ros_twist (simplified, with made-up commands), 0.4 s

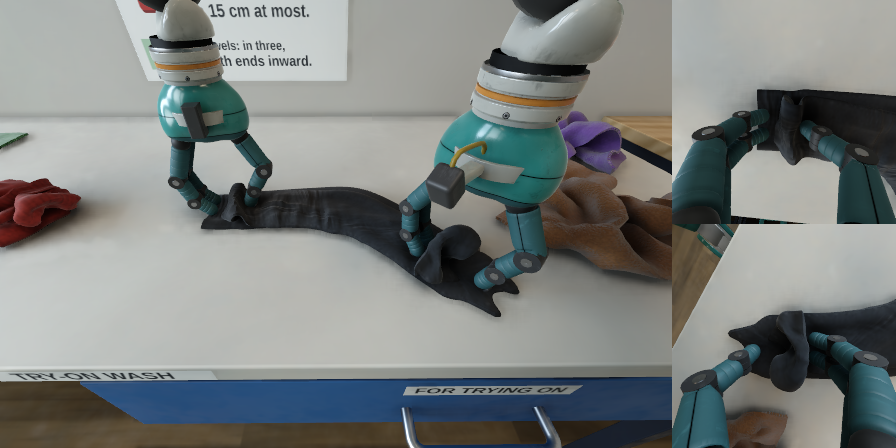R 387 -124 839, 1 1 -100, 73 69 1, 53, tips 0 -35 146, 12 35 146, -12 35 146. L 495 143 838, 0 0 -100, 14 -99 0, 33, tips 0 26 145, 12 -24 146, -12 -24 146. Base. Head 0 40. Camera 193 0 1048, 77 0 -64, 0 -100 0

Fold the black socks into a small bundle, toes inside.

right_twist: {linear: {x: 0.007, y: 0.006, z: 0.000}, angular: {x: 0.00, y: 0.00, z: 0.00}}
right_gripper: {position: 0.040}
right_thumb: {thumb_x: 0.000, thumb_y: 0.015, thumb_z: 0.000}
right_index: {index_x: 0.000, index_y: -0.011, index_z: 0.000}
right_middle: {middle_x: 0.000, middle_y: -0.012, middle_z: 0.000}
left_twist: {linear: {x: 0.003, y: -0.011, z: 0.001}, angular: {x: 0.00, y: 0.00, z: 0.00}}
left_gripper: {position: 0.023}
left_thumb: {thumb_x: 0.000, thumb_y: -0.008, thumb_z: 0.000}
left_index: {index_x: 0.000, index_y: 0.012, index_z: 0.000}
left_middle: {middle_x: 0.000, middle_y: 0.012, middle_z: 0.000}
cmd_vel: {linear: {x: 0.000, y: 0.000}, angular: {z: 0.000}}
head: {pan: 0.00, tilt: 0.00}
